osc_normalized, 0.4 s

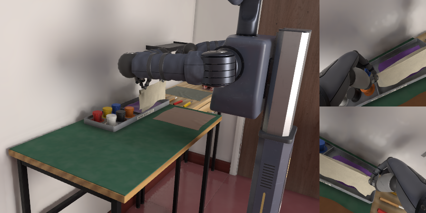R 554 -341 156, 10 20 -97, 100 -1 10, 0, tips 15 49 123, 15 64 125, 7 45 62, -10 43 55, -22 42 51. L 563 -150 155, 10 -20 -97, -99 1 -10, 0, tips 16 -40 123, 16 -54 124, 7 -45 63, -10 -43 56, -22 -42 51. Base. Camera -226 1129 541, 45 -84 -31, -87 -49 5

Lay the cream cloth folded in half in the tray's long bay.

[0.065, -0.004, -0.084, 0.000, 0.000, 0.000, 1.00, 0.000, 0.000, 0.000, 0.000, 0.000, 0.000, 0.000, 0.000, 0.000, 0.000, 0.000, 0.000, 0.000, 0.000, 0.000, 0.108, -0.003, -0.075, 0.000, 0.000, 0.000, 1.00, 0.000, 0.000, 0.000, 0.000, 0.000, 0.000, 0.000, 0.000, 0.000, 0.000, 0.000, 0.000, 0.000, 0.000, 0.000, 0.000, 0.000, 0.000]
